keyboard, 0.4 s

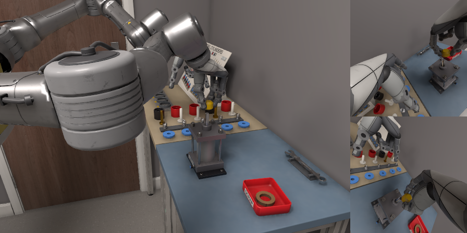R 91 279 699, 0 100 0, 74 0 67, 20, tips 15 31 134, 26 67 135, 6 67 135, -11 47 60. L 43 273 855, 0 98 -20, -100 0 -3, 73, tips 9 10 133, 16 -112 134, 7 -47 80, -11 -43 71. Base. Camera 500, -1 42 91, 100 2 0

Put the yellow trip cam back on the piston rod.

R> a1 r5 w10 x15 L> x1
